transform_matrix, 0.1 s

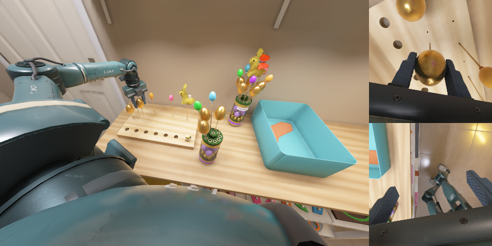R 409 -377 484, -1 0 -100, -70 -72 1, 110. L 395 597 168, 1 2 -100, 99 -16 0, 44. Base. Head 37 46. Camera 94 49 600, 56 42 -72, 60 -80 0
right matrix: 0.716 -0.698 -0.007 0.409 -0.698 -0.716 -0.003 -0.377 -0.003 0.007 -1.000 0.484; gripper: 0.110
left matrix: 0.163 0.987 0.006 0.395 0.986 -0.163 0.015 0.597 0.016 0.004 -1.000 0.168; gripper: 0.044
base: 0.000 0.000 0.000
head: 0.647 0.801

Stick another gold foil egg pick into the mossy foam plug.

right matrix: 0.716 -0.698 -0.007 0.409 -0.698 -0.716 -0.003 -0.377 -0.003 0.006 -1.000 0.484
left matrix: 0.166 0.986 0.018 0.407 0.986 -0.166 0.022 0.555 0.025 0.014 -1.000 0.195; gripper: 0.039
